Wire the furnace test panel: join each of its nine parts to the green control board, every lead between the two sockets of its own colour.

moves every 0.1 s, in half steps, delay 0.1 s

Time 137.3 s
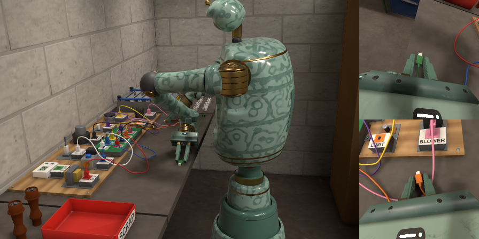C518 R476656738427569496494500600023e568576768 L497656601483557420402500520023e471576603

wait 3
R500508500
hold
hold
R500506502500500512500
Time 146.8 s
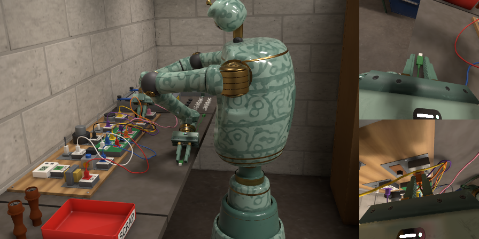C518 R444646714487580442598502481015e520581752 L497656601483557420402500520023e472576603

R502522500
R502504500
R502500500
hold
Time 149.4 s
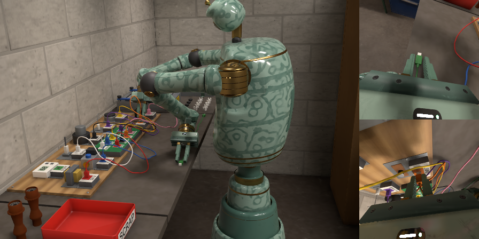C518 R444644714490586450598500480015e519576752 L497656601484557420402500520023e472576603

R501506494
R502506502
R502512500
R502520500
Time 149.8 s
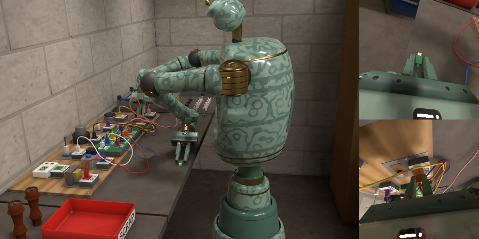C518 R444645713490586450598500480015e519577752 L497656601484557420402500520023e472576603

R502528500
R502536500
R502534500
hold
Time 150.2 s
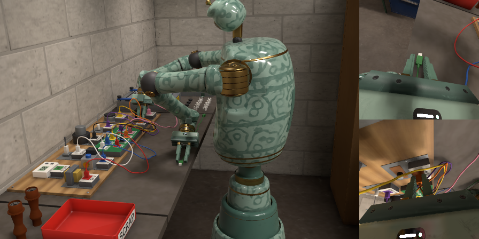C518 R444647713489586449598501480015e519579752 L497656601483557420402500520023e472576603

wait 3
R502512500
R502498500
R502494500502500498500
hold
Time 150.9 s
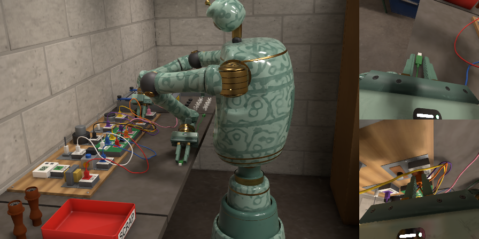C518 R444647713490586450598500480015e519578752 L496656601484557420402500520023e471576603

hold
hold
hold
R502496500498500500510
R502500500500500500508
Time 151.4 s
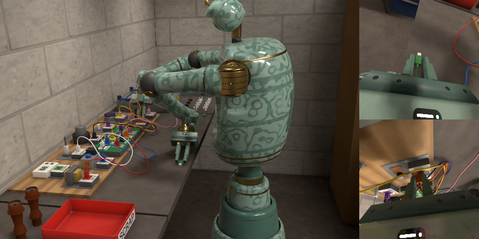C518 R444647713490586450598500480015e519578752 L496656601484557420402500520023e472576603

R502502500500500500500
R500498502
R503478516
R510454531e515472515
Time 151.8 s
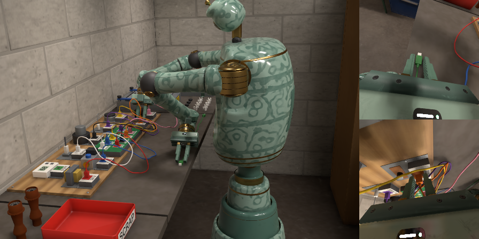C518 R444646714490586450598500480023e520577753 L497656601484557420402500520023e472576603

R520426549e529458525
R531410563504500499500e543454530
R546426558517500494500
R560452543533500491500
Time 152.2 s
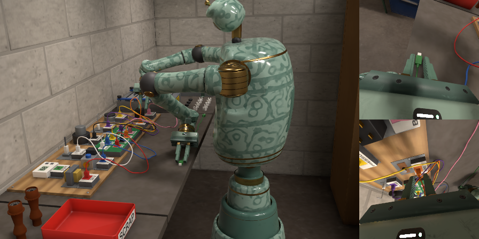C518 R449630726490588453598501480023e528568759 L497656601484557420402500520023e472576603

R573476530543498489500
R586490523547498489500
R603498524551498488500
R613500526551498488500
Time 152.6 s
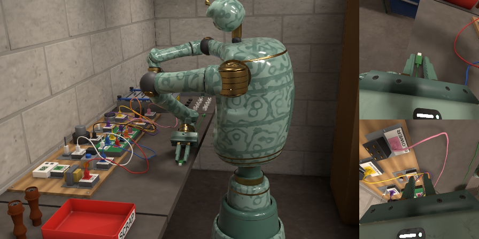C518 R466625733496599484598501480023e540561764 L497656601484557420402500520023e472576603

R617500525551500488500e552484514 Le500500500
R616500528552500485500e545486509
R592500532552500485500e521488504
R563500538552498485500e493488497
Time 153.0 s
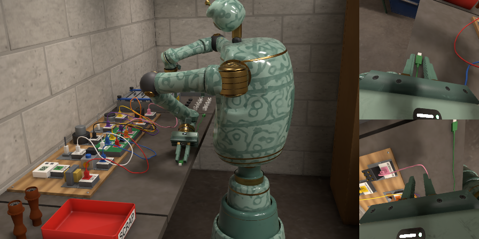C518 R490625740503597523598501481023e549558766 L497656601484557420402500520023e471576603

R535500542552498485500e468494492
R516502542553500487500e450492486
R515512536553500487500e437498482
R522524526551500488500e432510475
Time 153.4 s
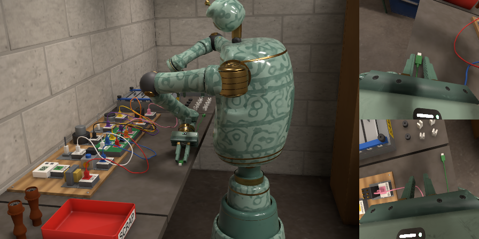C518 R497625749511581558598500481023e540558763 L497656601484557420402500520023e471576603

R535536513543498491500
R551546502533498493500
R568554493522500496500
R579560486512500498500
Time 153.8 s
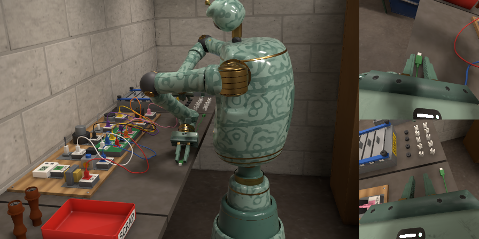C518 R506635751514560579598500482023e528561758 L497656601484557420402500520023e472576603

R579560486e496548501
R571552486e512556508
R551536490e511540506
R529520494e504520501
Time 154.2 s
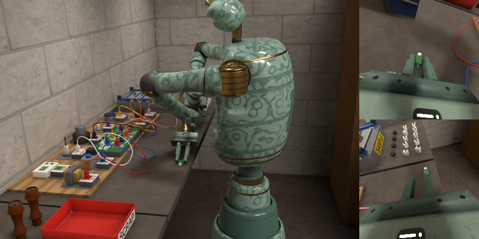C518 R522647748514557581598500483023e528571759 L497656601484557420402500520023e471576603

R513508495e502510500
Re500502500
hold
hold
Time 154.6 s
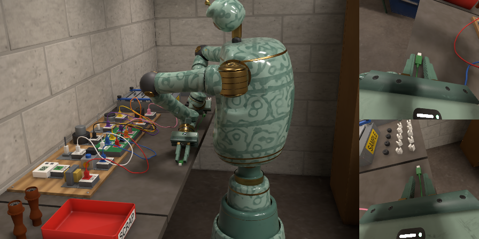C518 R524649748514557581598500482023e528572759 L497656601484557420402500520023e471576603

hold
R503506516500504500500 L502500500
R504514530500506500500e543518520 L502502500
R506520538500504500500e558528523 L502504502
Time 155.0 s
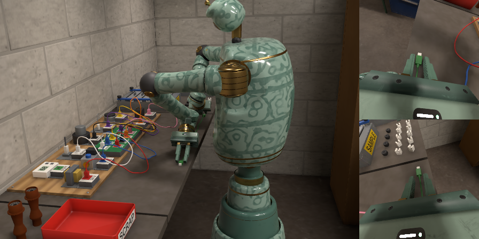C518 R524650750516557580598500480023e530572760 L497656601484557420402500520023e472576603

R508522539500504500500e561532520 L502504502
R508522531e550528514 L502504500
R506520521e530518508
R502516510e511512502 L500504498
